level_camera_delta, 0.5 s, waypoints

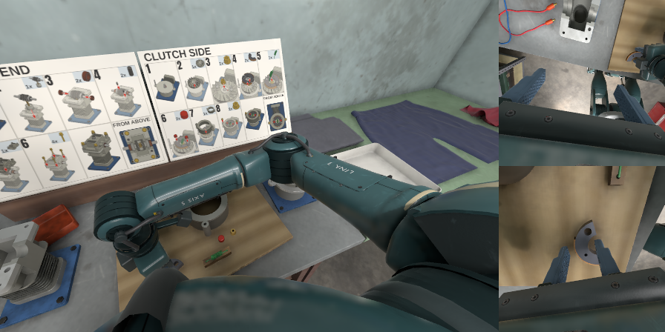R -201 474 159, 0 100 -1, 67 -1 -74, 41. L -407 182 46, 0 100 0, 93 0 37, 110. Base. Camera 1310, 0 70 71, 100 0 0

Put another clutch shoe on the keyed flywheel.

R500503500500500500460 L500500500500500500500 B499500500
